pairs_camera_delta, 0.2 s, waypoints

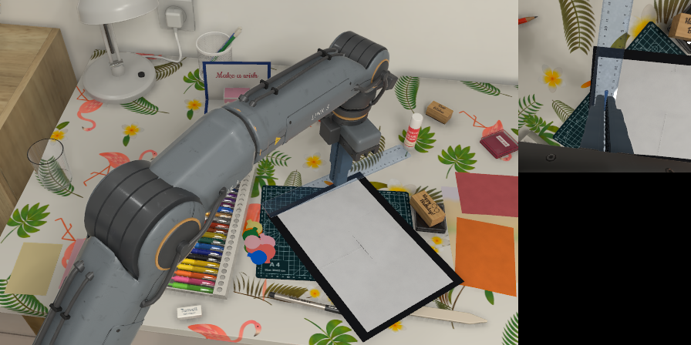R 150 7 1076, 0 64 77, 47 68 -57, 3. Camera 1649, 0 -64 -77

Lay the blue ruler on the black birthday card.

position x=-9 y=+30 z=-10 rotation rx=-0.1 ry=-11.4 rz=-13.2 grip=-3
